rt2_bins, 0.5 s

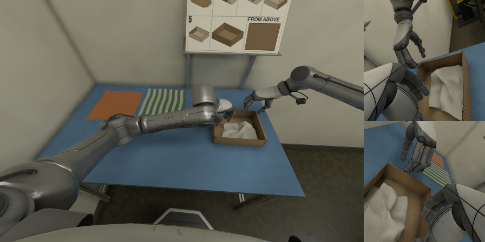R 646 -320 918, 4 2 -100, 22 98 3, 40, tips 14 23 134, 24 79 135, 7 79 135, -11 79 131. L 556 -152 923, 5 -10 -99, -58 81 -11, 43, tips 14 -21 134, 25 -81 135, 6 -81 135, -11 -81 132. Base. Head 5 50. Camera 133 4 1415, 64 6 -77, 9 -100 0

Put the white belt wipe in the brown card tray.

0 124 115 132 133 129 88 158 128 128 128 128 128 128 128 128 128 128 128 128 146 110 123 139 133 193 148 128 128 128 128 128 128 128 128 128 128 128 128 128 128 128 128 128
